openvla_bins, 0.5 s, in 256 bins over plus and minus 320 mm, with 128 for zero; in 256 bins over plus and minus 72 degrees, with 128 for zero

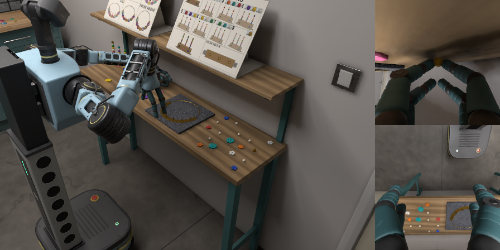R -142 -74 1191, -1 81 58, -67 -44 60, 112, tips 19 -66 131, 19 66 131, -19 66 131, -19 -66 131. L -112 -249 1853, 83 51 23, 14 -58 80, 10, tips 19 14 131, 19 -12 131, -19 -10 129, -19 8 129. Base. Camera 1706, 1 -81 -58

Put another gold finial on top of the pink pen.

128 128 128 128 128 128 255 128 128 128 128 128 128 128 128 128 128 128 128 122 118 124 127 127 128 0 128 128 128 128 128 128 128 128 128 128 128 128 128 128 128
